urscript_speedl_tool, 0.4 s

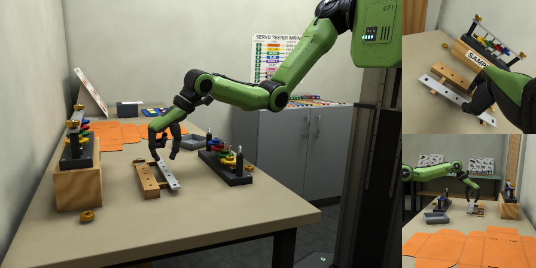R -99 255 763, 0 100 0, -95 0 -32, 14, tips 15 26 124, 15 67 125, 6 44 73, -10 40 65. Base. Camera 312, 0 24 97, 100 0 0

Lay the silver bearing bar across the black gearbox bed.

speedl(in_tool([0.000, 0.000, 0.001, 0.01, 0.00, 0.00]), a=5)
rq_move(211)
set_thumb([0.000, -0.003, 0.001])
set_index([-0.001, 0.008, 0.002])
set_middle([0.000, 0.000, 0.003])
set_ring([0.000, 0.000, 0.004])
set_base([0.000, 0.000, 0.000])
